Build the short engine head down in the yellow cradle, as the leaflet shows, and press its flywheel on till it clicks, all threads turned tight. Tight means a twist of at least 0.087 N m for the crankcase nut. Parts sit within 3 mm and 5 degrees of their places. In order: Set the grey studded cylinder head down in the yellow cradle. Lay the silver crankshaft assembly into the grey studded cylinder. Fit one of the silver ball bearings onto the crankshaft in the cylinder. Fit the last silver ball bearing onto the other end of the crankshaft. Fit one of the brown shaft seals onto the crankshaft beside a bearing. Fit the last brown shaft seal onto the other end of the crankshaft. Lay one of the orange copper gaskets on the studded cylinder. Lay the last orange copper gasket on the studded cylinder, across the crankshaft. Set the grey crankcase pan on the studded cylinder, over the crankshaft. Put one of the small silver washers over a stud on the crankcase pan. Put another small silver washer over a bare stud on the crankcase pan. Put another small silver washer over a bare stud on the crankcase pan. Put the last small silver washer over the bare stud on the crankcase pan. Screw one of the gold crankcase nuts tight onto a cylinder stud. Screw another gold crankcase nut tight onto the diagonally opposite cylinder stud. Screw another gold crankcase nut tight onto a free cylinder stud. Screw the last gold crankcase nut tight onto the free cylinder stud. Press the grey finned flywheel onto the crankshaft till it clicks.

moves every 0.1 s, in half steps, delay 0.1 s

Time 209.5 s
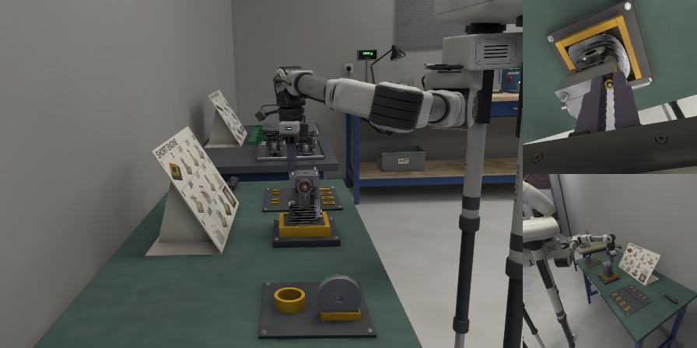C513 R518570565500600500522500598010e565522488

hold
hold
R500500500498516499500
R501500498498532499500
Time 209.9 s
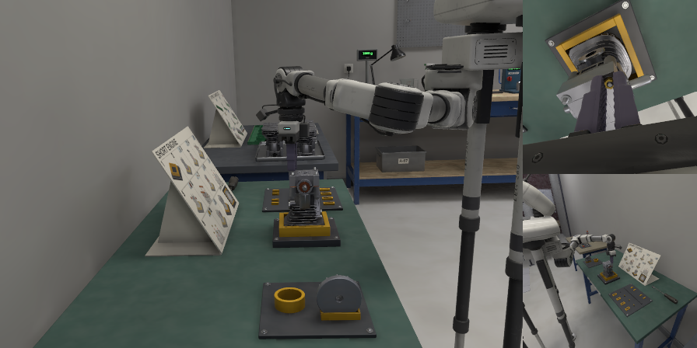C513 R518570565500600500525500597010e565522488

R501500498500542500500
R501500498500542500500
R501500498500542500500
R501500498498542499500
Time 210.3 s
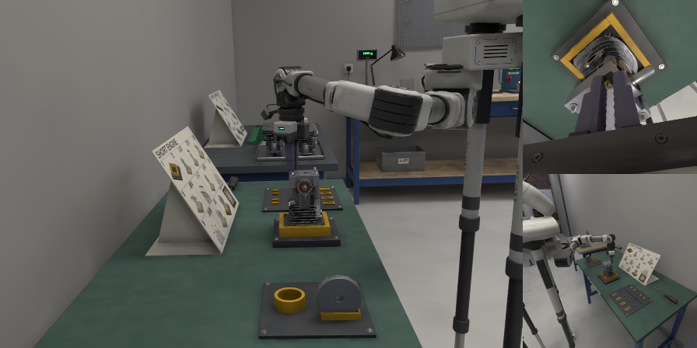C513 R518570565500600500552500586010e564524488

R501500498498542499500
R500500500500540500500
R500500500500526500500
hold
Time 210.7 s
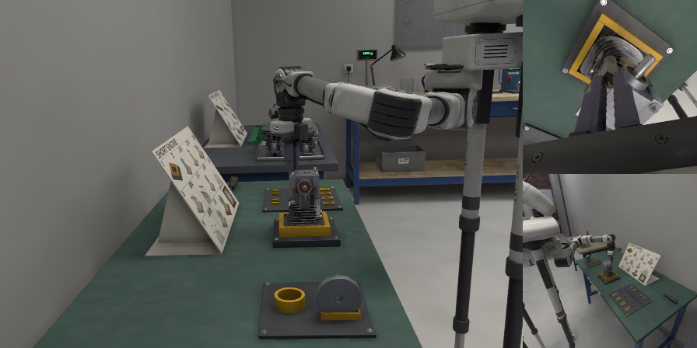C513 R518570565500600500574500568010e564525489

hold
R501500498500498500507
hold
hold
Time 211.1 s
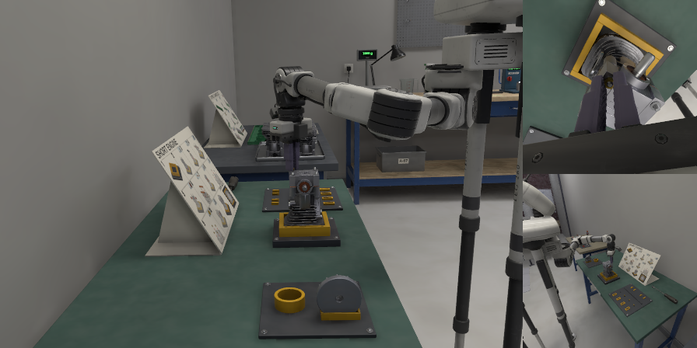C513 R518570565500600500575500567010e564525489

hold
hold
hold
R499500502500494500500
R500498500500462500500
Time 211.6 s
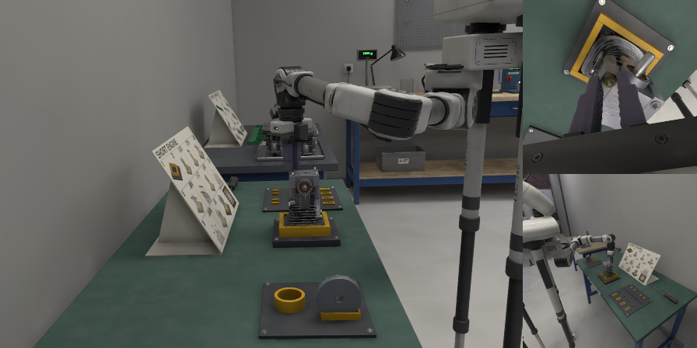C513 R518570565500600500574500567017e564525488

R500498500500426500500
R500500500500406500500
R499500502500402500500
R500498500500400500500
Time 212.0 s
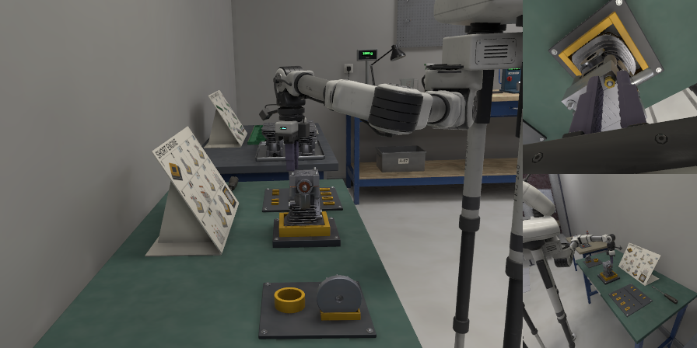C513 R518570565500600500533500594017e564523489

R500498500500400500500
R500500500502400501500
R500500500502400501500
R500500500502400501500
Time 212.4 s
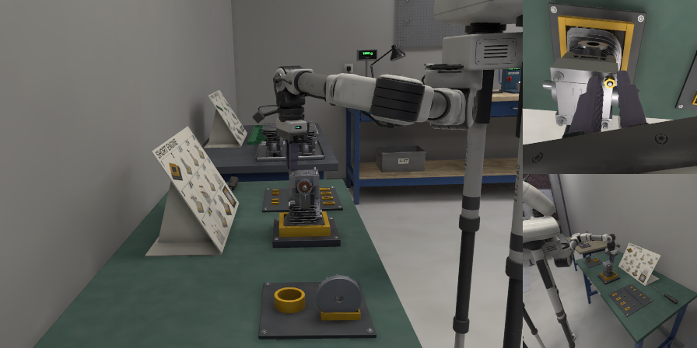C513 R518570565500600500464500593017e565519489

R500498500500400500500
R500500500500400500500
R500500500500408500500
R500500500500440500500
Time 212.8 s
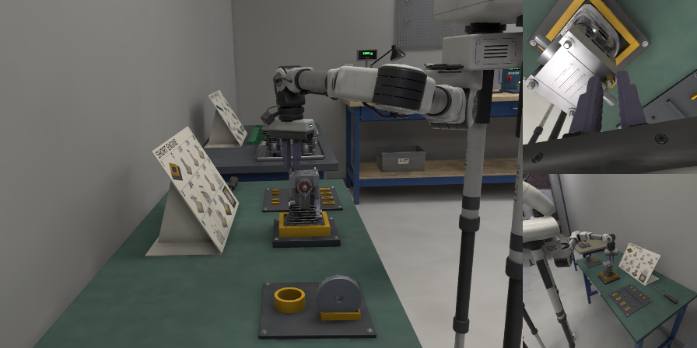C513 R518569565500600499412501548017e566514489

hold
R500500500502496501500
R500500500502500501495
hold
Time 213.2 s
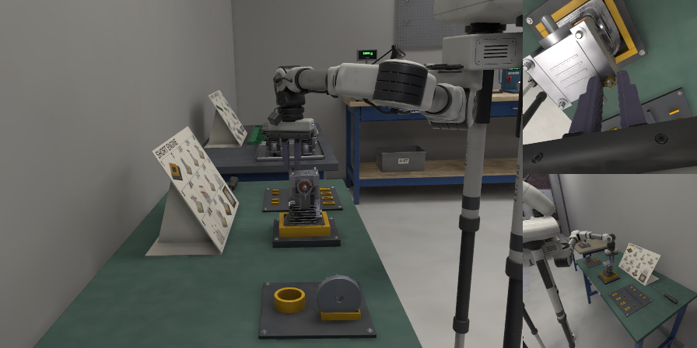C513 R518569565500600500405500531017e567512489

hold
R500500500500500500497
hold
R500500500500500500497
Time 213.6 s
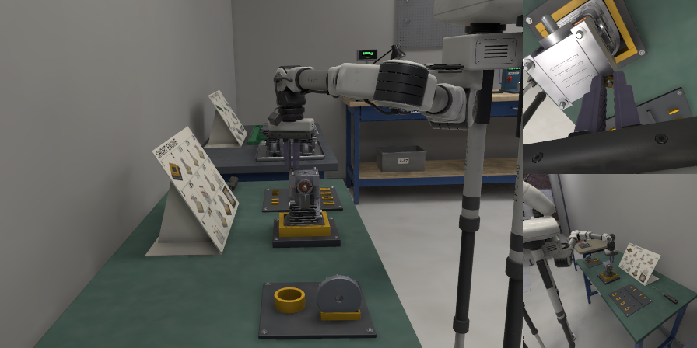C513 R518569565500600500405500531010e567512489

R500500500500504500500
R500500500498516499500
R500500500498530499500
R500500500500524500500
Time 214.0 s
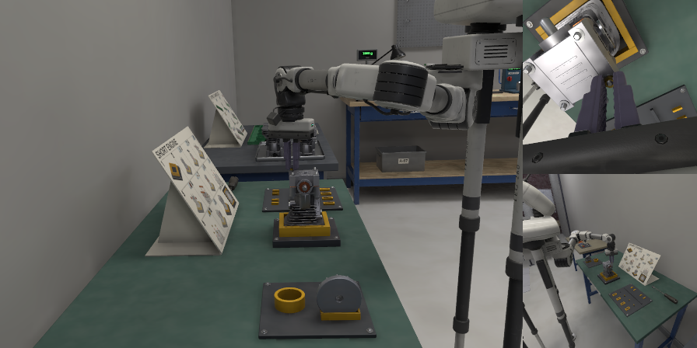C513 R518569565500600499408501538010e567512489

hold
hold
R500500500500518500500
R500500500500532500500
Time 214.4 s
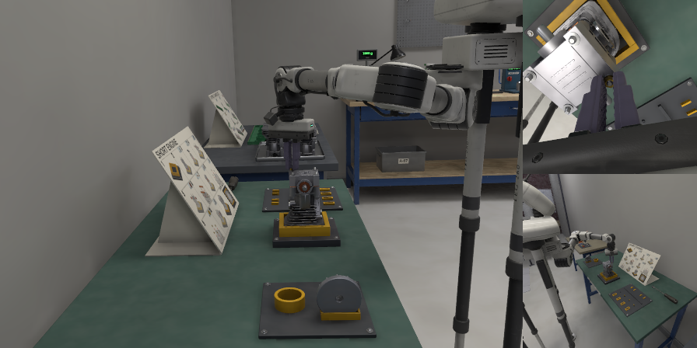C513 R518569565500600500411500546009e567513489

R500500500500526500500
hold
hold
R500500500500516500500
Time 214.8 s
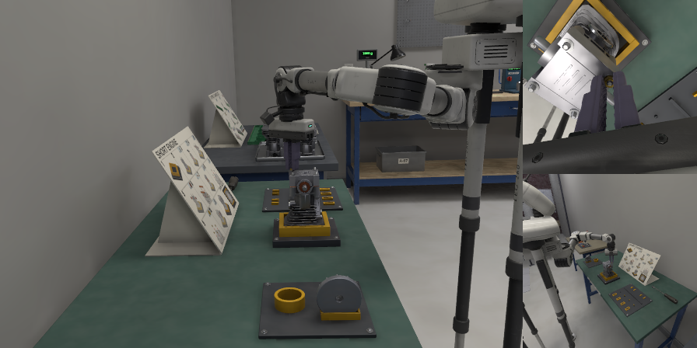C513 R518569565500600500419500558009e566514489

R500500500500530500500
R500500500500526500500
hold
hold
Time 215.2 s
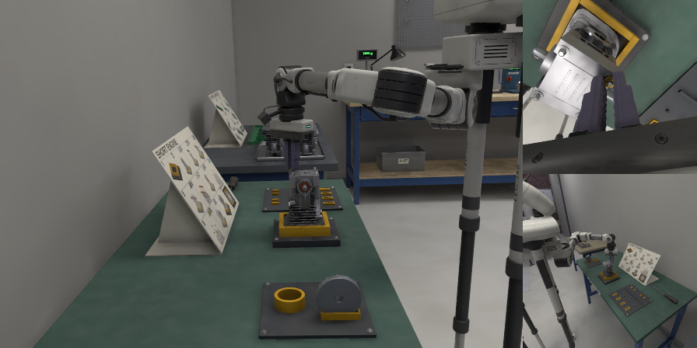C513 R518569565500600500428500570009e566515489

hold
R500500500500516500500
R500500500498530499500
R500500500498526499500
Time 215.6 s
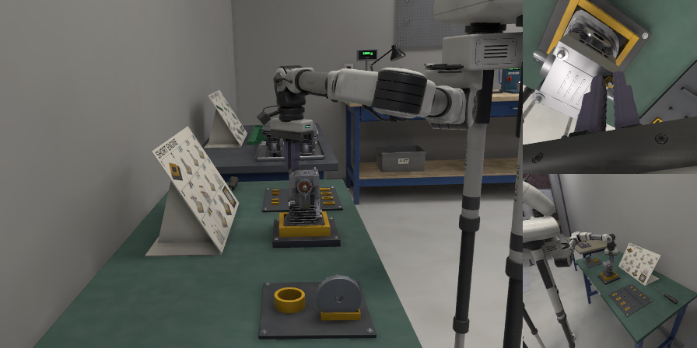C513 R518569565500600500433500575009e566515489

hold
hold
hold
R500500500500512500500
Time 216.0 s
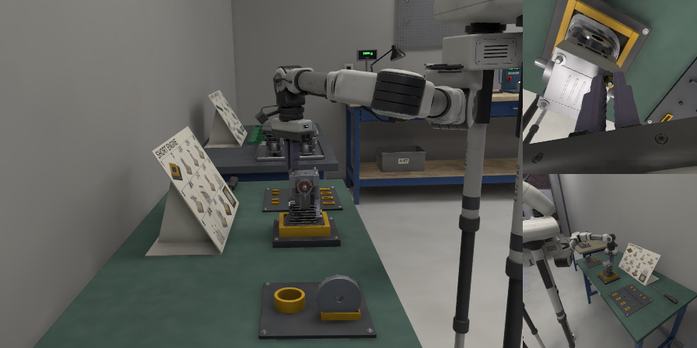C513 R518569565500600499440501580009e566516489

R500500500500526500500
R500500500500532500500
R500500500500534500500
R500500500500534500500
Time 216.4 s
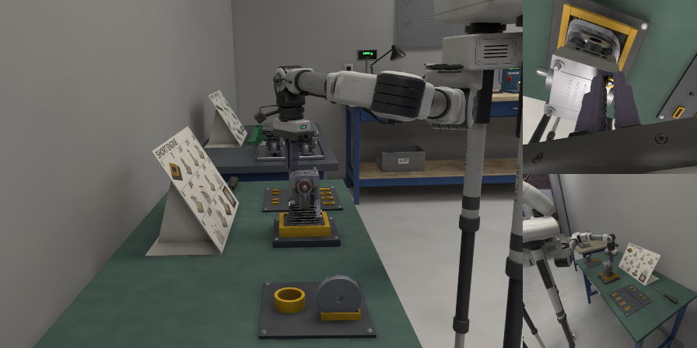C513 R518569565500600499454501589009e566517489

R500500500500530500500
R500500500500520500500
hold
hold
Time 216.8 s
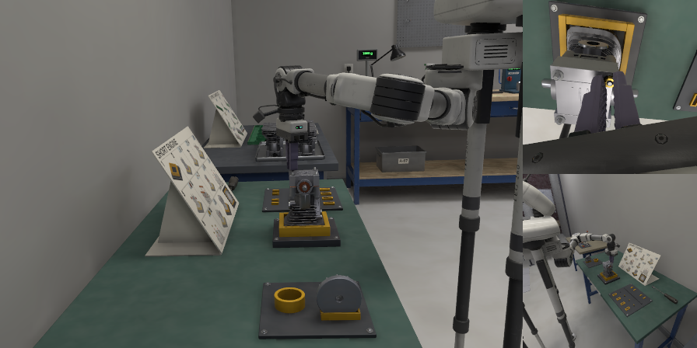C513 R518569565500600500471500596009e565518489

hold
R500500500500512500500
R500500500500526500500
R500500500500532500500
